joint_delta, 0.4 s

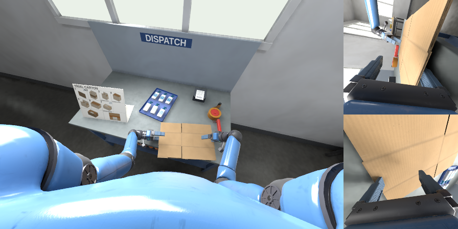R joints 23 0 87 32 -88 -25, 445 -238 48, 19 50 -85, -7 87 50, 94. L joints 20 10 45 75 -98 -37, 417 112 64, 8 -99 -13, -1 13 -99, 94. Torso joints 749. Base. Camera 98 8 901, 53 6 -84, 11 -99 0

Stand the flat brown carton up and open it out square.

R501501496501502498501 L545466629404487565499 B500500500
